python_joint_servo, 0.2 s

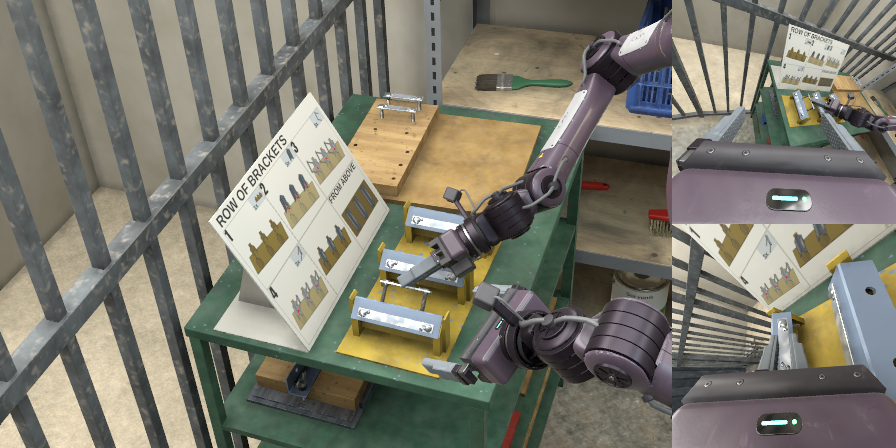R joints 37 46 -86 103 21 -34 -69, 538 -68 96, 81 33 -49, -14 -69 -71, 15. L joints -34 46 54 137 -68 8 -93, 409 284 339, 66 -55 -51, -46 -83 31, 110. Torso joints 862. Base. Camera 305 1174 1238, 21 -75 -62, -98 -20 -9
right.servo_j([0.639, 0.796, -1.500, 1.804, 0.367, -0.600, -1.200])
right.gripper.move(0.015)
left.servo_j([-0.594, 0.806, 0.949, 2.392, -1.195, 0.139, -1.626])
left.gripper.move(0.110)
torso.move(0.862)
base.move(0.000, 0.000, 0.000)

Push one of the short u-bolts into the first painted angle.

right.servo_j([0.626, 0.725, -1.513, 1.731, 0.395, -0.590, -1.218])
right.gripper.move(0.000)
left.servo_j([-0.594, 0.804, 0.950, 2.393, -1.195, 0.140, -1.626])
